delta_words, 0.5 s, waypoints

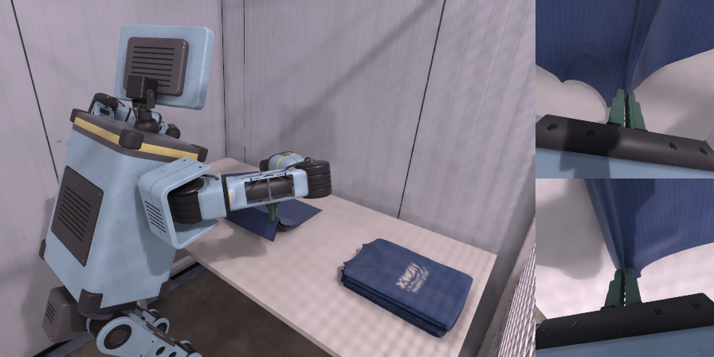R 37 654 1110, 6 100 5, 66 -8 75, 4. L -432 654 1526, 6 100 5, -67 8 -74, 4. Base. Camera 1560, 1 41 91, 100 -2 0

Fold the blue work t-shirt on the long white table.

R right 21 up 67 away 24 tipaway 3 tipright 3 close 4 L right 21 up 66 away 24 tipaway 3 tipright 3 open 2 B500500500
